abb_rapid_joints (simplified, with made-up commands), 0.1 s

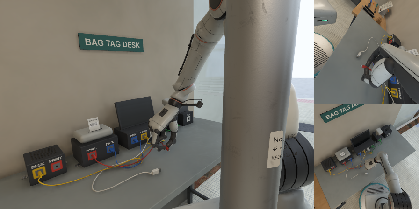R joints 2 13 117 -124 -73 69, 487 86 918, 11 -7 -99, -27 96 -9, 0, tips 25 55 153, 26 80 155, 9 64 89, -14 60 80, -31 59 72. Torso joints 499. Base. Camera -187 278 1268, 95 -23 -20, -24 -97 -5
MoveAbsJ [2.3,13.0,117.1,-123.7,-72.9,69.5], v10, fine, tool0;
g_MoveTo 0.0;
Set_thumb [24.9,55.1,153.0];
Set_index [26.0,79.6,155.4];
Set_middle [9.4,64.0,89.3];
Set_ring [-14.0,60.2,79.6];
Set_little [-31.2,59.5,71.9];
Set_torso [499.0];
Set_base [0.0,0.0,0.0];

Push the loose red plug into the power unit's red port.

MoveAbsJ [0.2,5.5,126.4,-116.4,-58.6,71.3], v400, fine, tool0;
Set_thumb [28.7,79.4,138.3];
Set_index [31.3,55.9,139.9];
Set_middle [9.4,63.5,89.6];
Set_ring [-14.2,60.5,79.4];
Set_little [-30.4,59.1,72.2];
Set_base [0.2,0.1,0.0];
